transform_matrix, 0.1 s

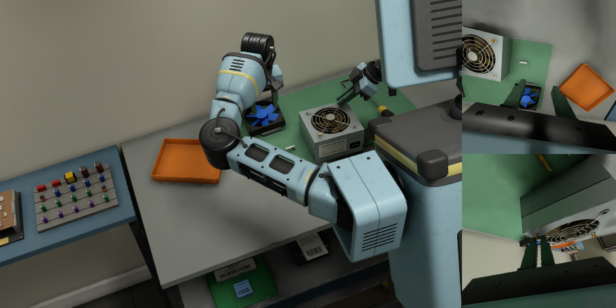R 607 36 118, 22 66 -72, -95 32 0, 8. L 560 295 222, 0 -1 -100, 3 100 -1, 52. Base. Camera -572 575 1235, 69 -10 -71, -26 -96 -13
right matrix: -0.226 -0.949 0.220 0.607 -0.681 0.316 0.661 0.036 -0.697 -0.001 -0.717 0.118; gripper: 0.008
left matrix: -1.000 0.030 0.005 0.560 0.030 1.000 -0.007 0.295 -0.005 -0.007 -1.000 0.222; gripper: 0.052
base: 0.000 0.000 0.000

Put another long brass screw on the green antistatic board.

right matrix: -0.129 -0.984 0.126 0.607 -0.706 0.181 0.685 0.036 -0.697 -0.001 -0.717 0.119; gripper: 0.006
left matrix: -1.000 0.030 0.004 0.561 0.030 1.000 -0.007 0.295 -0.005 -0.007 -1.000 0.221
